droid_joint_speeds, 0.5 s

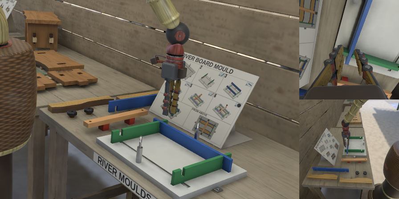R joints 34 37 37 69 1 36 38, 566 -364 960, 1 0 -100, -96 -29 -1, 28. Torso joints 418. Base. Camera -473 -1311 1464, 67 67 -32, 73 -67 10

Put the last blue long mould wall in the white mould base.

[-0.28, -0.14, 0.09, 0.18, -0.03, -0.14, -0.39, 0.79, 0.000, 0.000, 0.000, 0.000]
